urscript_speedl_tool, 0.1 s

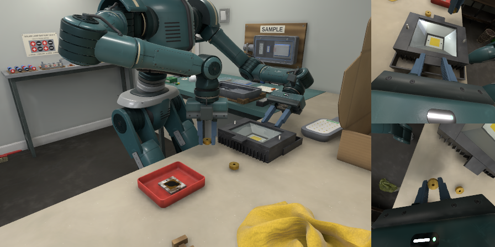R 51 323 673, 0 100 -1, 99 0 -11, 24. L 271 324 789, -63 57 -53, -65 0 76, 39. Base. Camera 375, -1 37 93, 100 3 0

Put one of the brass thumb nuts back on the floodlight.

speedl(in_tool([0.048, 0.051, -0.110, 0.00, 0.01, -2.02]), a=5) # right
rq_move(255) # right
speedl(in_tool([0.000, 0.000, 0.000, 0.00, 0.00, 0.00]), a=5) # left
rq_move(255) # left
set_base([0.000, 0.000, 0.00])
